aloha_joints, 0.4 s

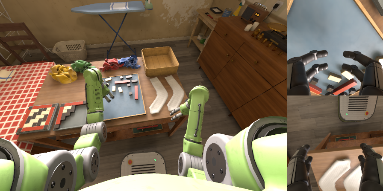R joints 17 -39 64 89 65 -154 -42, 359 -285 71, 0 0 -100, 0 100 0, 126, tips 18 -74 147, 18 74 147, -18 74 147, -18 -74 147. L joints 6 12 25 74 129 141 -13, 556 233 49, 5 -5 -100, 70 72 0, 34, tips 18 25 130, 18 -25 131, -18 -25 131, -18 25 131. Torso joints 688. Base. Camera 103 -5 741, 55 -4 -84, -8 -100 0
[0.104, 0.218, 0.444, 1.296, 2.247, 2.458, -0.234, 0.27, 0.018, 0.025, 0.130, 0.018, -0.025, 0.131, -0.018, -0.025, 0.131, -0.018, 0.025, 0.131, 0.305, -0.678, 1.124, 1.562, 1.135, -2.685, -0.741, 1.00, 0.018, -0.074, 0.147, 0.018, 0.074, 0.147, -0.018, 0.074, 0.147, -0.018, -0.074, 0.147, 0.688, 0.000, 0.000, 0.000]

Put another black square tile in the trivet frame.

[-0.071, 0.318, 0.388, 1.213, 2.349, 2.368, -0.284, 0.27, 0.018, 0.025, 0.130, 0.018, -0.025, 0.131, -0.018, -0.025, 0.131, -0.018, 0.025, 0.131, 0.306, -0.679, 1.124, 1.562, 1.136, -2.685, -0.741, 1.00, 0.018, -0.074, 0.147, 0.018, 0.074, 0.147, -0.018, 0.074, 0.147, -0.018, -0.074, 0.147, 0.688, 0.000, 0.000, 0.000]
